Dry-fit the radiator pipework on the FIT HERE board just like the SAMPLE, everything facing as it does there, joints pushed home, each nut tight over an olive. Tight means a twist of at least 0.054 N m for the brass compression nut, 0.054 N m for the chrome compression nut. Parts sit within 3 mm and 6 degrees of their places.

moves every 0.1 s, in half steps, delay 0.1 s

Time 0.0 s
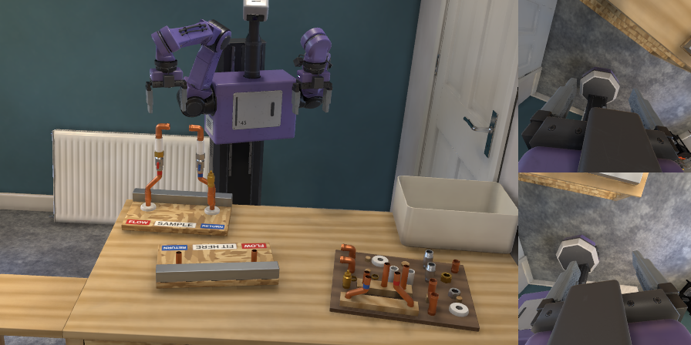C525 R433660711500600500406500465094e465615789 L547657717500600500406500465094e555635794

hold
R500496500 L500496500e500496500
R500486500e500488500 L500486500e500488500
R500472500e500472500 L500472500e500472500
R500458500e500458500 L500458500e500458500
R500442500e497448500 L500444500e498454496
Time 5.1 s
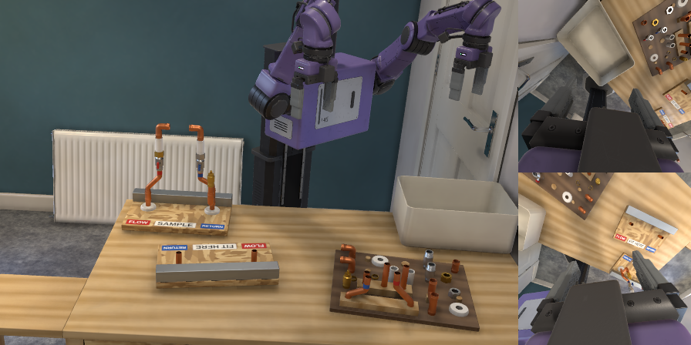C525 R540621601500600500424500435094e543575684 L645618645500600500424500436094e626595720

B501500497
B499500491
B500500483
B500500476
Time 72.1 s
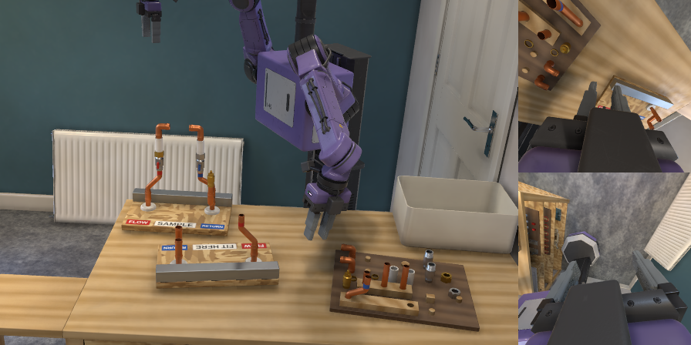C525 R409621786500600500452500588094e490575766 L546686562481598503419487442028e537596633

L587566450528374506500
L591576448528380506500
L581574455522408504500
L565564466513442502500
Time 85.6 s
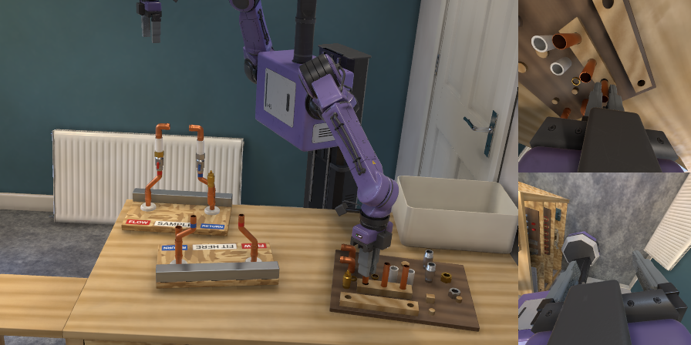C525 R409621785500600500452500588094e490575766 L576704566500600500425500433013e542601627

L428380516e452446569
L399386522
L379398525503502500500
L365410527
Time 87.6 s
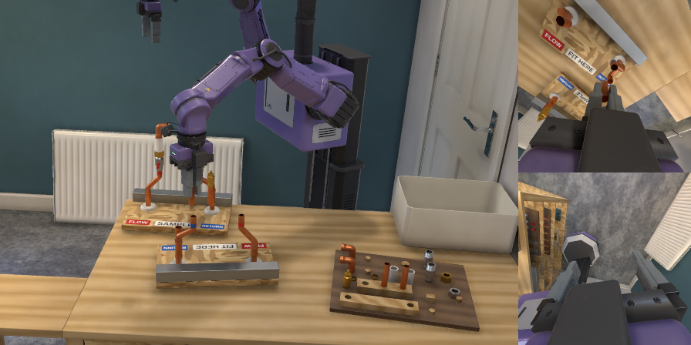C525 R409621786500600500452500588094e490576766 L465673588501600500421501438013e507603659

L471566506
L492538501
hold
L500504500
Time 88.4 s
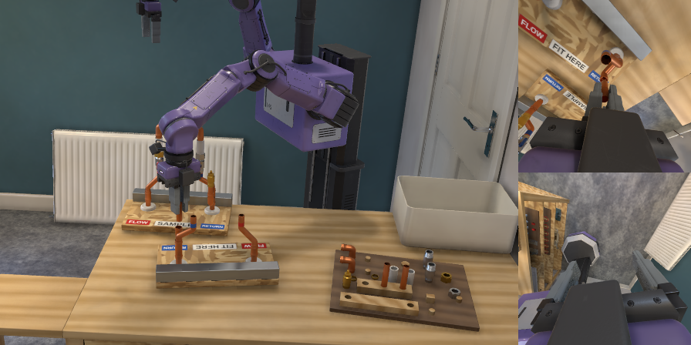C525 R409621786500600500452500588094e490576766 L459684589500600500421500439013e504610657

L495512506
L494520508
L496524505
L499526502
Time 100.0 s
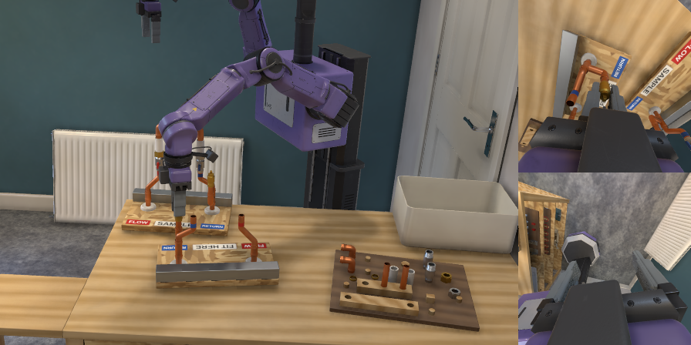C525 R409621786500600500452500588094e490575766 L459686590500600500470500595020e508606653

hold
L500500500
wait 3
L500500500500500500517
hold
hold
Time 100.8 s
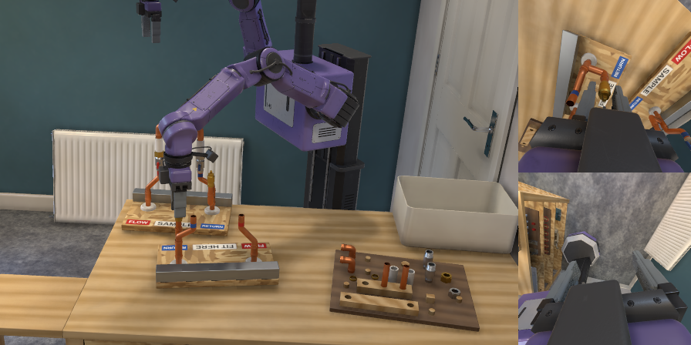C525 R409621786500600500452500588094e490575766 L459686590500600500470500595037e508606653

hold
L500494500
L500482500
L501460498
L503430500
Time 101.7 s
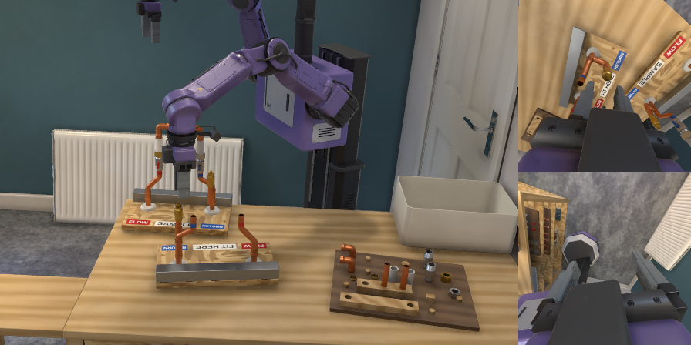C525 R409621786500600500452500588094e490575766 L462670590500600500467500594037e512600655

L655452503501474498500e558424550
L669476503501470498500e559432548
L675494502501468498500e555442543
L674506504501464498500e551454535
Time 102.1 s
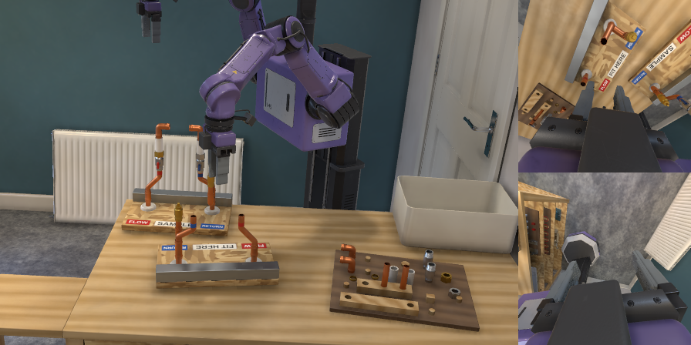C525 R409621786500600500452500588094e490576766 L490662590500600500452500587037e523585664

L675514502501464498500e547462527
L674522504501462498500e544470518
L674526504501462498500e541474508
L674532504501460498500e538480499
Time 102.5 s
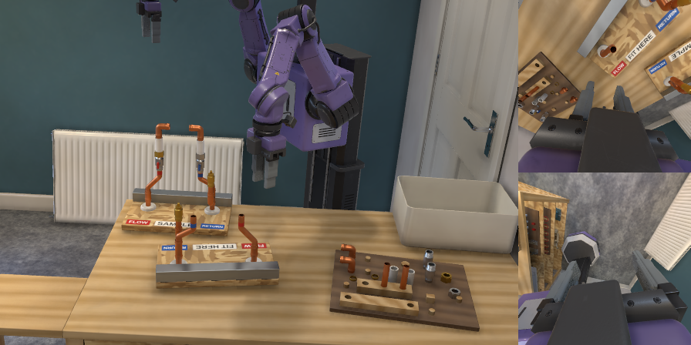C525 R409621786500600500452500588094e490576766 L514664591499600500437500577037e529580668

L672534503500460497500e536484489
L672538503500458497500e535490479
L671540504500458497500e535492469
L671546504500460500500e532500457
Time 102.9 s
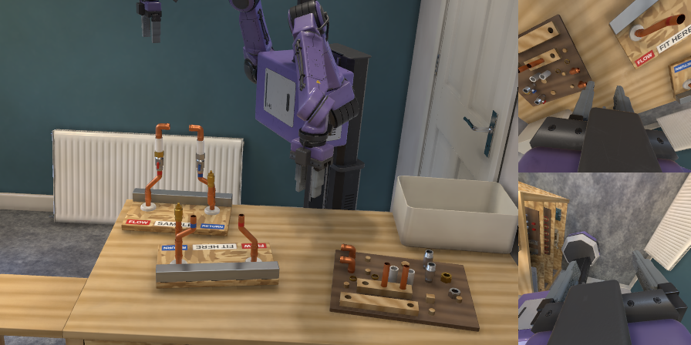C525 R409621786500600500452500588094e490575766 L542669591500600500421500561037e535577667

L669548503500460500500e520510445
L669552503500462497500e526514435
L668554502500462497500e539516427
L666558504500464497500
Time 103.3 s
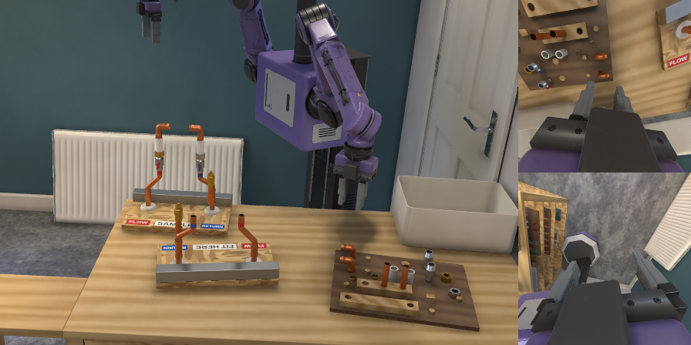C525 R409621786500600500452500588094e490576766 L569677592499600500409499542037e541577658

L666562504500466497500
L664566504500470497500e564538410
L661572505500472497500e568548408
L656578504500476497500e572558409
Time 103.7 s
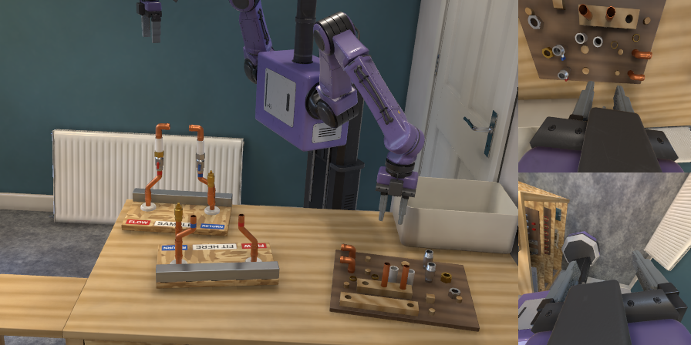C525 R409621786500600500452500588094e490575766 L596687593499600501403498525037e552581645

L640578502500482497500e572564416
L612568503e560558435
L576552501
L540530503498498496500
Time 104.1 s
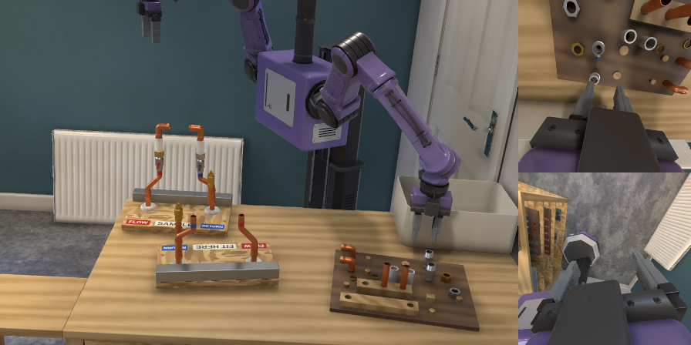C525 R409621785500600500452500588094e490575766 L617699593498600501401498515037e563590632

L519512501
hold
hold
hold
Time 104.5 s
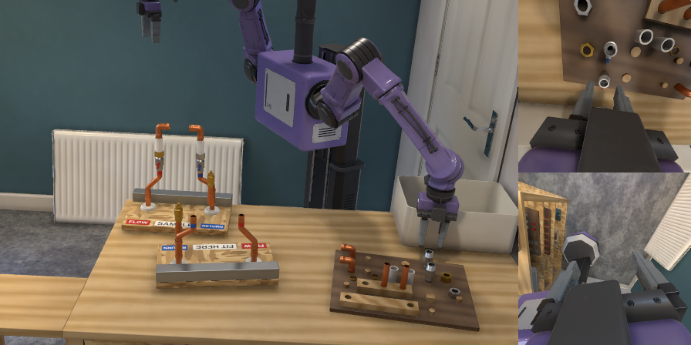C525 R409621786500600500452500588094e490575766 L620702593500600500401500515037e567593629

L501516498
L501534498
L500556500
L500566500
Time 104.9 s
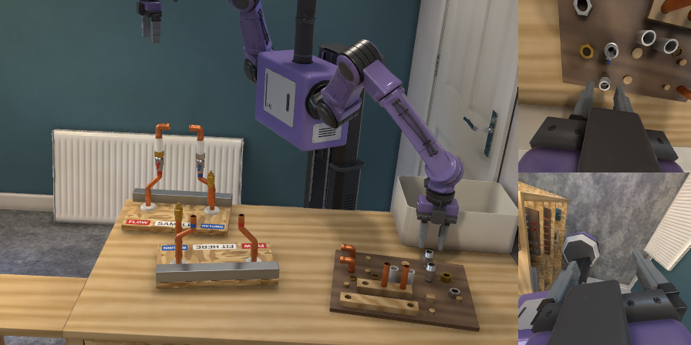C525 R409621786500600500452500588094e490575766 L621705593500600500401500515037e567594628

L500560500
L500544500
L502524501
hold
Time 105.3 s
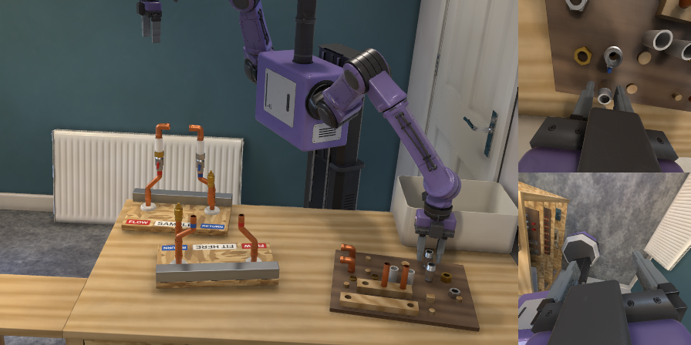C525 R409621785500600500452500588094e490575766 L621714593500600501401500515037e571599625

hold
hold
hold
L498500499500500500463
hold
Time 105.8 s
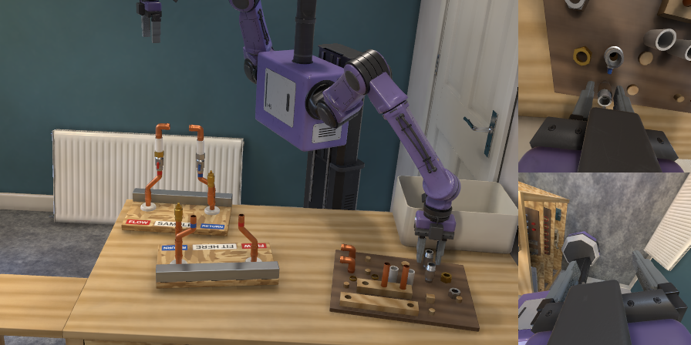C525 R409621786500600500452500588094e490575766 L621715593500600500401500515037e572599625

hold
hold
L502492501
L502480501
L499458502500498500500
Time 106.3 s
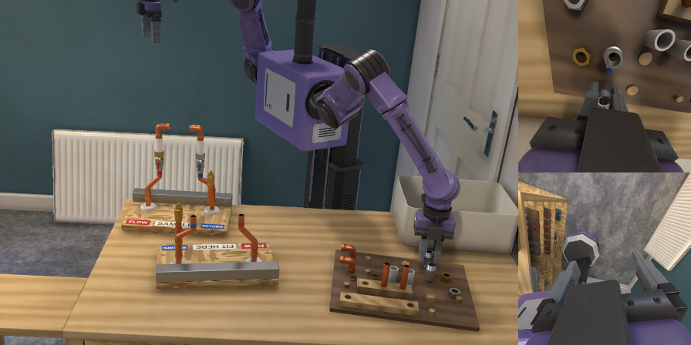C525 R409621785500600500452500588094e490575766 L621715593500600500401500515023e572599625

L493428500
L476404499500496500500
L448386496500494500500e427446548
L415386494500490500500e406448557
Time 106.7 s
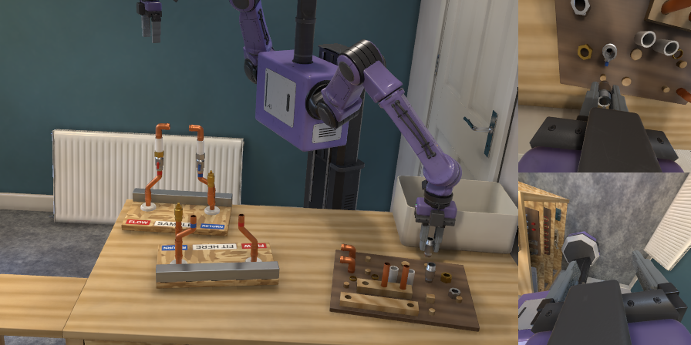C525 R409621785500600500452500588094e490575766 L618701593500600500401500513023e565592630

L386394493502488501500e392454565
L364408492502486501500e389462570
L351422489502486501500e392472572
L344434489502484501500e398482574
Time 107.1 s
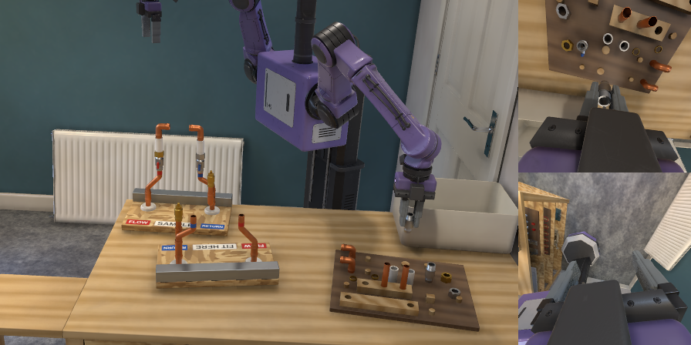C525 R409621786500600500452500588094e490576766 L601686591501600500400501507023e551586638

L338444490502484501500e405490574
L337452491500482503500e414498573
L336458490500482503500e423504570
L334464489500482503500e431510566
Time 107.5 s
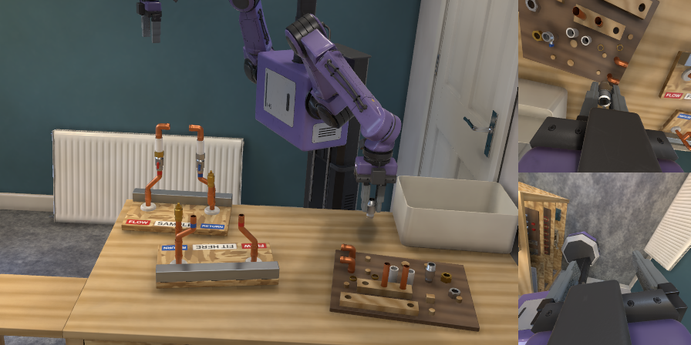C525 R409621786500600500452500588094e490575766 L572676589501600500400501496023e531584653

L332468488502482501500e439514559
L330474488502484501500e445516551
L330478488500484503500e451520543
L330484488500484503500e455522534
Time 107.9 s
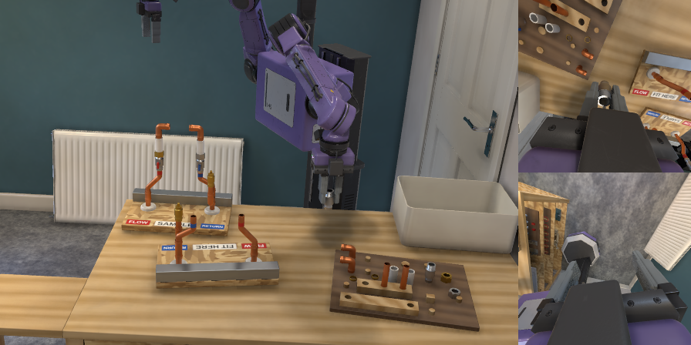C525 R409621786500600500452500588094e490575766 L545671587501600500401501486023e521587662

L330488488500484503500e459526525
L330494488500486503500e462528514
L331502490502488501500e465532504
L348508490e470532497
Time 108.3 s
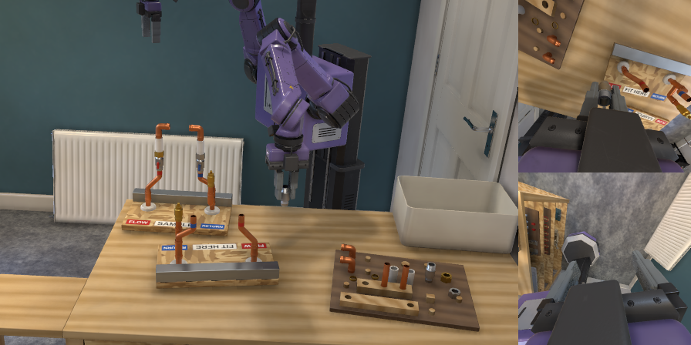C525 R409621786500600500452500588094e490575766 L521670585501600500402501479023e516590665

L382514492
L422512495499498502500
L460508497
hold
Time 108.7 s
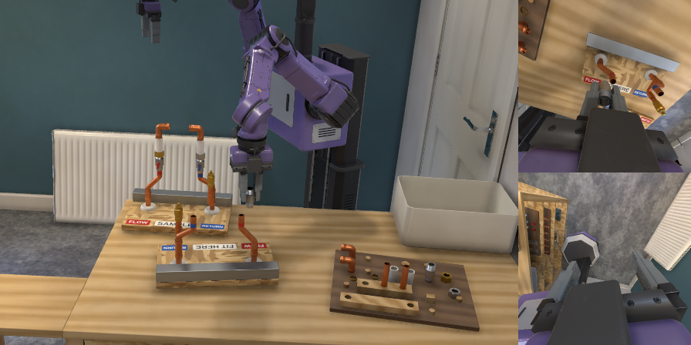C525 R409621785500600500452500588094e490575766 L502671584501600500403501476023e512595664

hold
hold
hold
L490506497502500501500
L481514496502502501500
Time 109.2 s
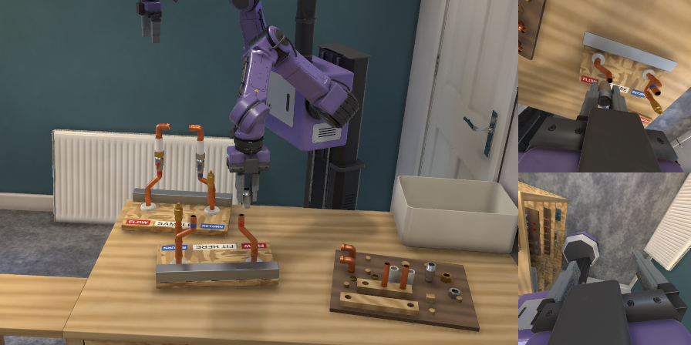C525 R409621786500600500452500588094e490575766 L501672584500600500403500476023e511595664

L480520497
L488524499
L496526499
L500528500
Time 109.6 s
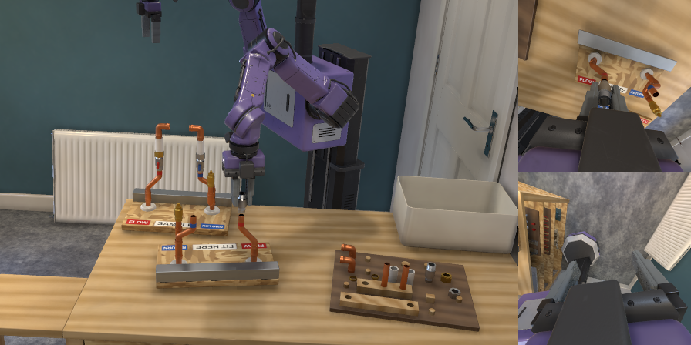C525 R409621785500600500452500588094e490575766 L498676583500600501403500477023e510597663

L500530500
L500532500
L500530500
L500532500
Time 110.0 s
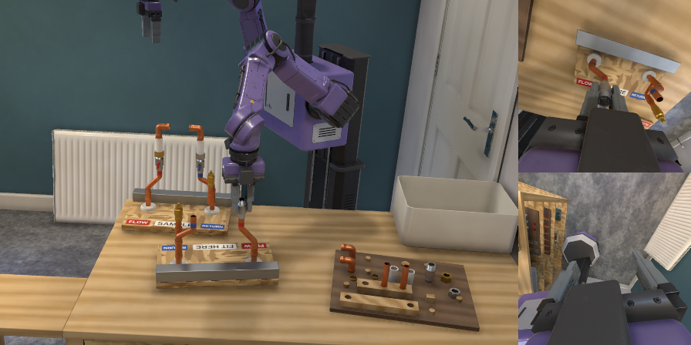C525 R409621786500600500452500588094e490575766 L498679583500600501403500477023e510598662

L500528500
L500530500
hold
hold
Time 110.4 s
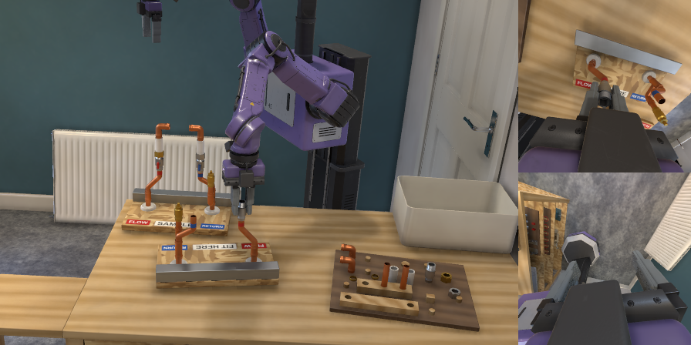C525 R409621786500600500452500588094e490575766 L498681583500600500403499477023e509599662

L500504500e494506501
L500494500
L500492500
hold
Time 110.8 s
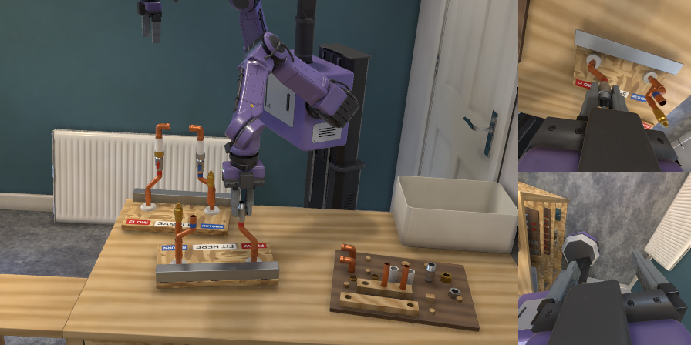C525 R409621786500600500452500588094e490575766 L498681583500600501403500477023e509599662

L500492500
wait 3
L502498501
hold
hold
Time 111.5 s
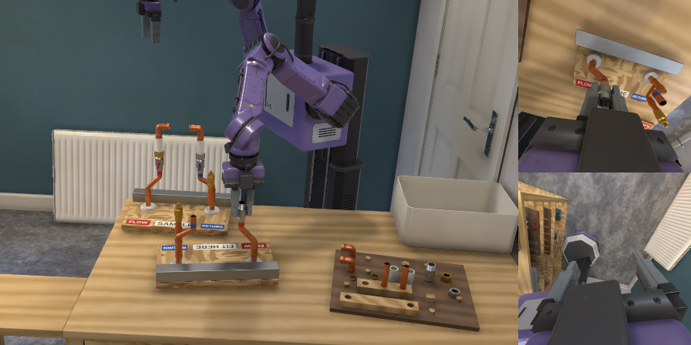C525 R409621785500600500452500588094e490575766 L498681583500600501403500477023e509599662

hold
hold
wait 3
L500500500500500500514
hold
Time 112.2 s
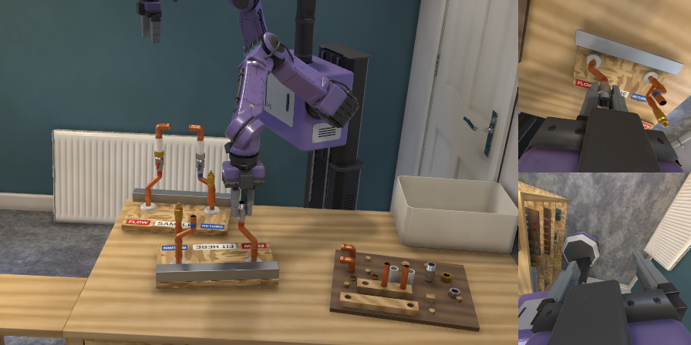C525 R409621786500600500452500588094e490575766 L498681583500600501403500477023e509599662

hold
hold
L500496500
L500484500
L500464500
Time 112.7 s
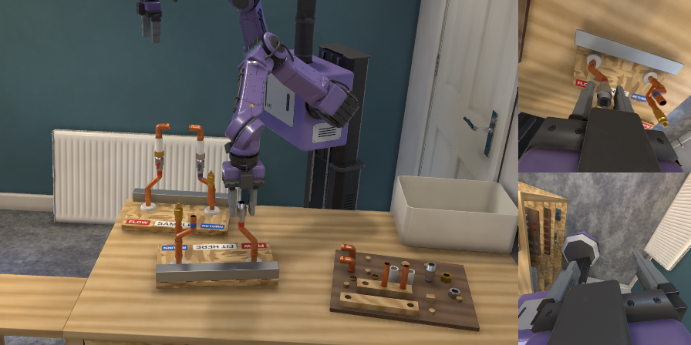C525 R409621786500600500452500588094e490575766 L498681583500600501403500477037e509599662

L500436500
L506412499
L528394499500502500500e530460513
L560394497500504500500e536456512
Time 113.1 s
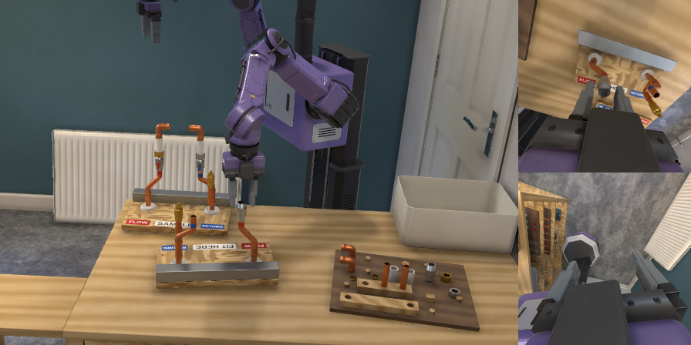C525 R409621786500600500452500588094e490575766 L498673583500600501403500477037e511596663

L601418495500508500500e540458510
L632450493500510500500e542460501
L652484493501514498500e540468493
L660506492501514498500e540474483
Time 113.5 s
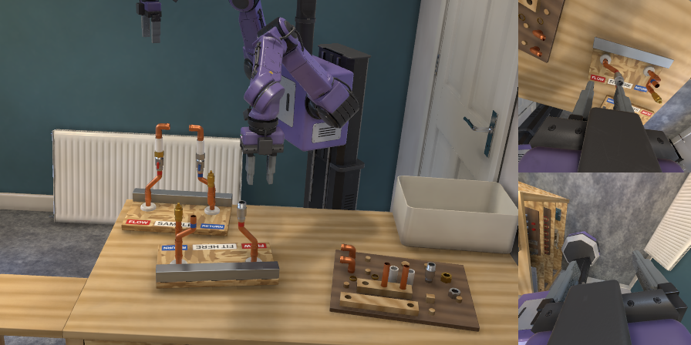C525 R409621786500600500452500588094e490575766 L511658583499600500402500481037e517589665

L662522493501514498500e539480474
L660532492500514500500e539484464
L659540493500516500500e541490455
L658548492500516500500
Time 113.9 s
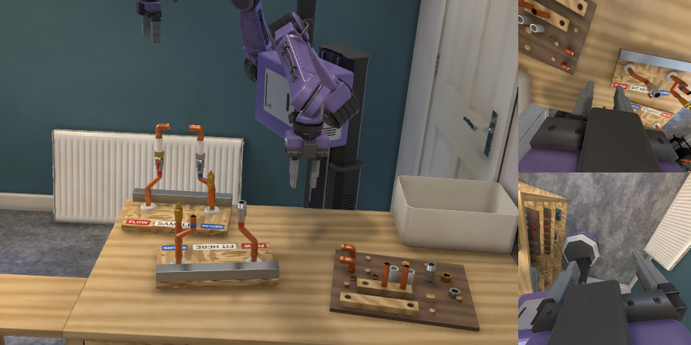C525 R409621786500600500452500588094e490575766 L538660581499600501401499488037e524585661

L656554494498516499500
L655558493500516497500
L653562491500516497500e561506431
L652566493500516497500e566514427
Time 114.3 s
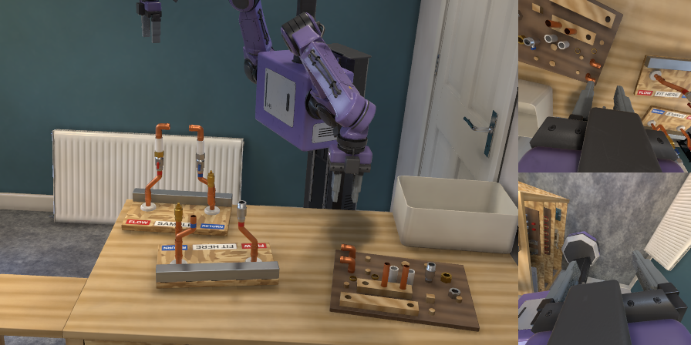C525 R409621786500600500452500588094e490575766 L563668580499600501400499498037e533584652

L650572492498516499500e571520424
L648576492498516499500
L645580493498514499500
L642586493497512498500
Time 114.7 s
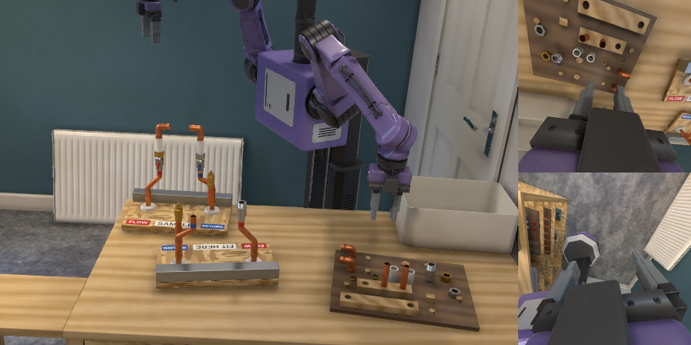C525 R409621786500600500452500588094e490575766 L587679579499600501400499507037e545586640

L635592493497510498500
L624594494498508496500
L596582494500506497500
L568564496
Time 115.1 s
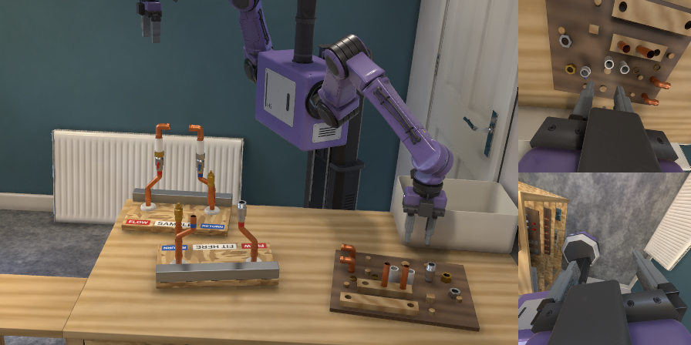C525 R409621786500600500452500588094e490575766 L609694578499600501401499513037e561593629

L538536496
hold
hold
L500500500
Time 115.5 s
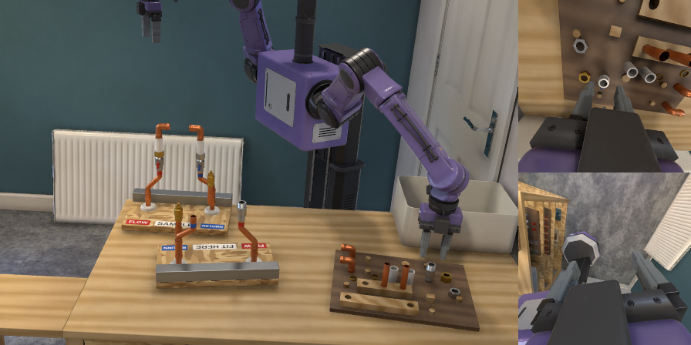C525 R409621785500600500452500588094e490575766 L618702578499600501401499515037e568598625

hold
hold
L500510500
L502526501
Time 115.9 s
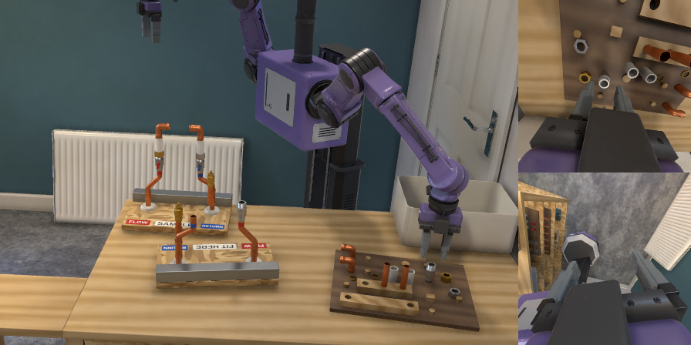C525 R409621786500600500452500588094e490575766 L618702578500600500401500515037e568598625

L502548501e507526483
L503564500
L501564498
L500550500
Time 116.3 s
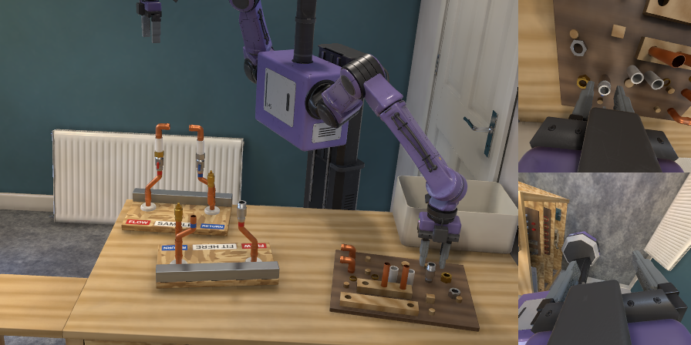C525 R409621786500600500452500588094e490575766 L618711578500600501401500515037e570603622

L500530500
hold
hold
hold
